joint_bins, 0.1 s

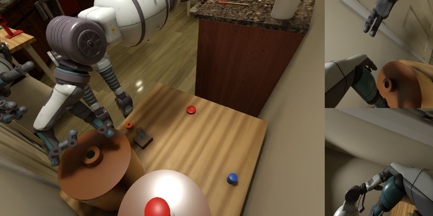R joints -30 13 18 138 88 -22 41, 411 -247 374, 56 80 21, 83 -54 -15, 119, tips 21 -14 152, 30 130 154, 6 130 155. L joints 75 18 -83 97 67 -51 -33, 613 -219 269, 40 -8 -91, 22 97 2, 85, tips 21 13 152, 22 -130 153, 8 -54 97. Torso joints 569. Base. Camera 916 -162 628, -52 36 -77, 67 74 -11

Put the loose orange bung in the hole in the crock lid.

128 128 128 128 128 128 128 255 128 128 128 128 128 128 128 128 128 128 128 128 128 128 128 128 182 128 128 128 128 128 128 128 128 128 128 128 128 128
